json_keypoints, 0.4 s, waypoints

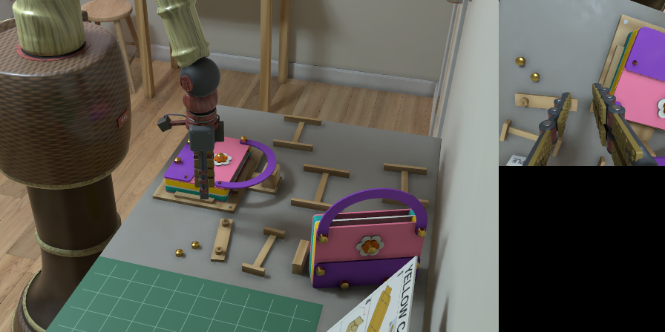R 500 -204 99, -1 1 -100, -31 95 1, 34. Base. Camera 926 -1307 973, -23 79 -57, 96 28 0
{"arm": {"points": [501.2, -205.2, 218.9, 508.3, -229.3, 98.6, 491.5, -178.4, 99.3]}, "base": [0.0, 0.0, 0.000]}

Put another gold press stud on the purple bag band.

{"arm": {"points": [511.3, -304.2, 193.7, 522.6, -328.5, 73.8, 496.4, -282.5, 73.6]}, "base": [0.0, -0.1, 0.000]}
